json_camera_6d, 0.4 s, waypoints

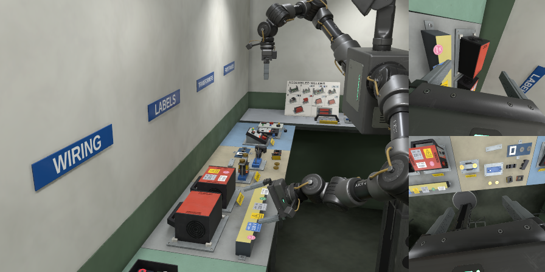R 290 -286 1852, 1 96 28, 14 -28 95, 110. L 167 227 1298, -83 31 46, -41 -90 -13, 110. Base. Camera 1612, -1 -96 -28
{"right": {"position": [0.290, -0.286, 1.852], "rotation": [-0.990, -0.031, 0.136, 0.139, -0.280, 0.950], "gripper": 0.110}, "left": {"position": [0.167, 0.227, 1.298], "rotation": [-0.378, 0.297, -0.877, -0.412, -0.902, -0.128], "gripper": 0.110}, "base": [0.000, 0.000, 0.000]}

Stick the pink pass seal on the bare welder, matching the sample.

{"right": {"position": [0.289, -0.286, 1.852], "rotation": [-0.990, -0.031, 0.136, 0.139, -0.281, 0.950], "gripper": 0.110}, "left": {"position": [0.186, 0.243, 1.252], "rotation": [-0.260, 0.276, -0.925, -0.464, -0.876, -0.131], "gripper": 0.110}, "base": [0.000, 0.000, 0.000]}
